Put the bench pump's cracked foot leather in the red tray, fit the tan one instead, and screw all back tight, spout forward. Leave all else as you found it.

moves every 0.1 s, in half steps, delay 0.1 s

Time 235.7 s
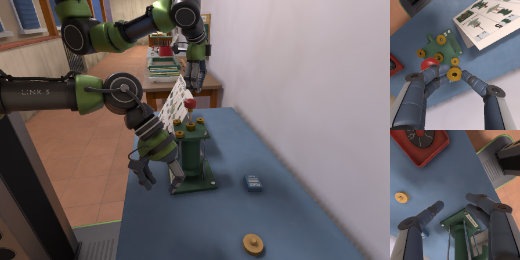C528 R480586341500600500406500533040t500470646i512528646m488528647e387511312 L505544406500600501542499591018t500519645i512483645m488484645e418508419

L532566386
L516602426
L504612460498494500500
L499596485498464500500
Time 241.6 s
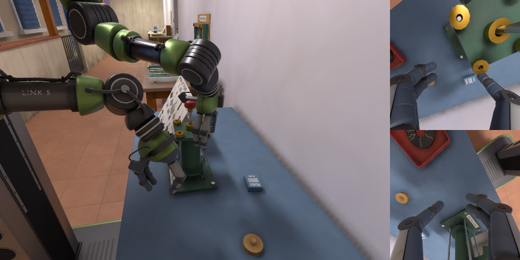C528 R480587341500600500406500534040t500470646i512528646m488528647e387510312 L508572376500600500539500592075t500549645i512457647m488458647e428500404

L428496513500498500500
L454500545t500499500
L487506563t500503500
L517508557
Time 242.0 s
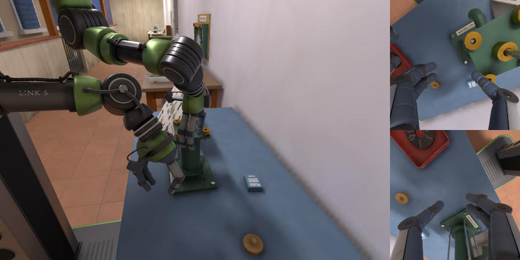C528 R479586341500600500406500534040t500470646i512528646m488528647e387510312 L499572376500600500538500592066t500540645i512457647m488458647e421504407

L533508540
L541504519t500502500
L547500502t500504501
L544498483
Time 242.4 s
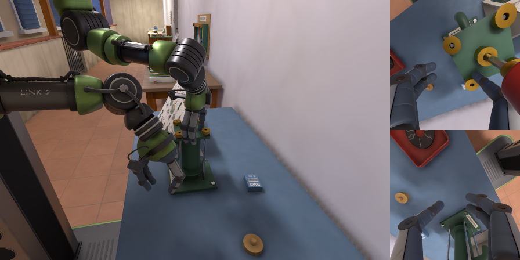C528 R479586341500600500406500534040t500470646i512528646m488528647e387511312 L502573384499600500537500593069t500543645i512457647m488458647e422505410

L535498469t500498500
L517496459t500496500
L502494451t500494500
L479490446t500492500
